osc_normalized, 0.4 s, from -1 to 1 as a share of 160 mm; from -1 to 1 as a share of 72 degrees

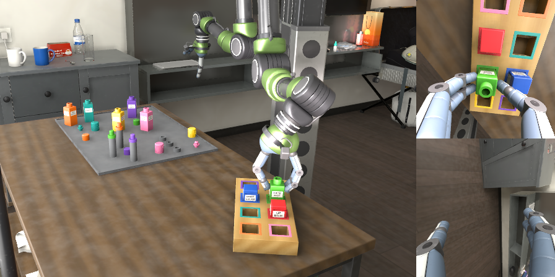R 224 -539 121, 26 -58 -77, 31 -71 63, 126, tips 0 -75 146, 12 74 147, -12 74 147. L 131 671 77, -4 0 -100, 98 -20 -4, 32, tips 0 26 146, 12 -23 147, -12 -23 147. Base. Camera 430 1627 574, -12 -92 -36, -99 12 2

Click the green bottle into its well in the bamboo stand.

[0.000, 0.000, 0.000, 0.000, 0.000, 0.000, -1.00, 0.000, 0.000, 0.000, 0.000, 0.000, 0.000, 0.000, 0.000, 0.000, 0.002, -0.001, 0.104, 0.000, 0.000, 0.000, 0.32, 0.000, 0.045, 0.001, 0.000, -0.045, 0.001, 0.000, -0.045, 0.002, 0.000, 0.000, 0.000]
